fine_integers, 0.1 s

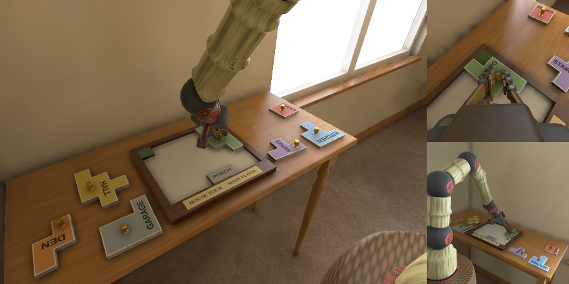R 619 -238 57, 24 -59 -77, -93 -38 0, 15. Camera 216 297 526, 50 -62 -61, -79 -62 -2
61924,-23799,5665,21931,-14702,7927,1477

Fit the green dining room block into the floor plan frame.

62027,-23943,5380,21933,-14699,7933,107
